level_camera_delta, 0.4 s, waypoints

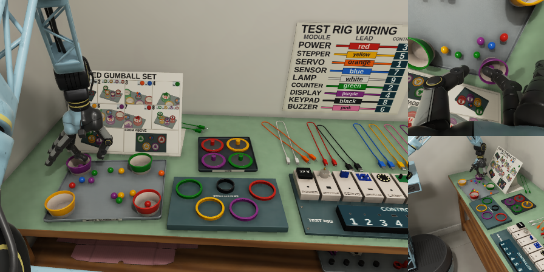R -362 603 813, 0 100 1, -97 1 -23, 27, tips 0 -27 176, 30 123 158, 0 24 178, -30 125 157. Camera 679, 1 54 84, 100 -1 0

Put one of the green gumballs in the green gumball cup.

R553510495500448500501t500500500i500501499m500500500r500499501
